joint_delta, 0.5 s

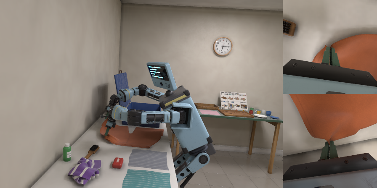R joints 139 22 -124 69 -79 56 -135, 708 -194 103, 37 0 -93, 0 100 0, 4. L joints 120 28 -95 87 75 -76 63, 626 133 63, 30 0 -95, 1 -100 1, 4. Torso joints 360. Base. Camera 273 1685 662, 6 -99 -16, -100 -7 6

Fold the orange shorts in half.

R570560519634463535572502 L521521503562485484539496 T501 B500500500
